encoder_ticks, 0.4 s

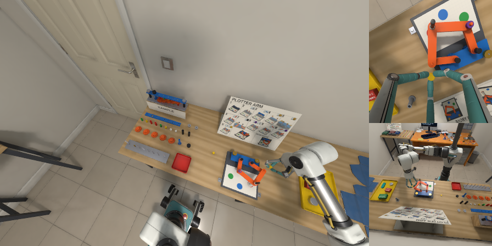R joints 124 64 -92 109 104 -103 5, 590 -354 929, 1 -1 -100, 74 67 0, 12, tips 0 -10 199, 11 7 199, -12 7 199. Torso joints 179. Base. Camera 241 22 1678, 44 24 -87, 47 -88 -1
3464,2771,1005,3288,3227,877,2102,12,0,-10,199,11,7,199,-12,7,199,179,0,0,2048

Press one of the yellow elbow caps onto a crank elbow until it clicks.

3465,2775,1010,3298,3238,874,2102,0,0,0,195,-6,0,192,5,-2,191,179,0,0,2048
